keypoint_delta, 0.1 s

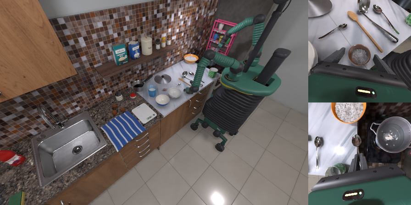R 787 796 1629, -22 96 16, 57 -1 82, 7. L 386 987 1108, 6 71 70, 100 0 -8, 104. Base. Camera 1218, -1 73 68, 100 2 0

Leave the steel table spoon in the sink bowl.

R500500500504499505496500494 L500483492501500500501499500 B500500500
